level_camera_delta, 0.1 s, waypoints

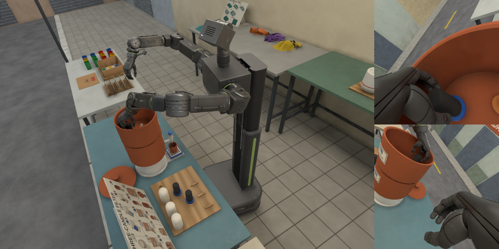R -420 673 1258, 0 100 0, -49 0 -87, 22, tips 13 22 105, 20 57 105, 5 56 105, -8 34 56, -18 33 50. L -405 769 894, 2 100 0, 100 -2 -3, 42, tips 12 -12 104, 20 -67 105, 5 -67 105, -8 -34 54, -18 -33 50. Base. Camera 1858, -7 66 75, 99 11 0

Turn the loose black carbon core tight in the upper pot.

R500500500500500500501t500498499i500500500r500500500l500500499 L498499500499419502492t500494500i500506500m500506500r500500501l500500500 B500500500
